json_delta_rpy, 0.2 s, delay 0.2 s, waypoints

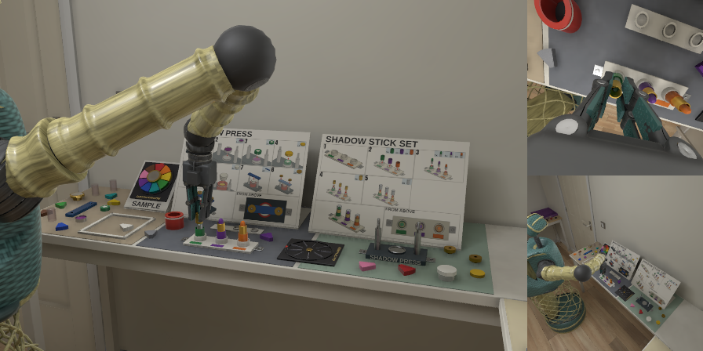R 586 -154 88, -2 6 -100, 45 -89 -7, 17. Base. Camera -273 -1293 584, 67 69 -27, 71 -70 -1

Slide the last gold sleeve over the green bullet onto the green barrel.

{"arm": {"position": {"x": -0.2, "y": -0.2, "z": -14.2}, "grip": 0.11}, "base": {"forward": 0.1, "left": 0.0, "turn_left": 0.0}}
